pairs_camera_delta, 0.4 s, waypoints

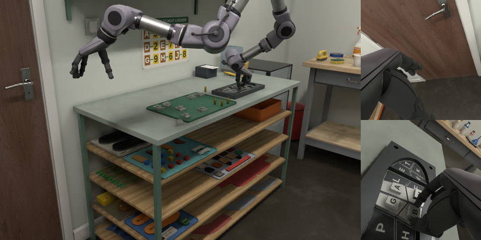R 371 -202 1982, 1 93 38, 82 -22 52, 9, tips 14 29 124, 22 61 125, 5 45 63, -12 43 56, -28 41 51. L -298 -158 1144, -1 94 35, 98 8 -19, 96, tips 15 12 123, 26 -105 124, 5 -106 125, -16 -106 122, -40 -102 103. Base. Camera 1389, 1 -94 -35

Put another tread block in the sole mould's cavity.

R: position x=+1 y=+1 z=+0 rotation rx=+0.1 ry=-0.2 rz=-0.2 grip=+6 thumb thumb_x=+0 thumb_y=-4 thumb_z=+0 index index_x=+0 index_y=+5 index_z=+0 middle middle_x=+0 middle_y=-1 middle_z=+1 ring ring_x=+0 ring_y=-1 ring_z=+1 little little_x=+0 little_y=-1 little_z=+0 | L: position x=+0 y=+0 z=+0 thumb thumb_x=+0 thumb_y=+0 thumb_z=+0 | base forward=+0 left=+0 turn_left=+0.0
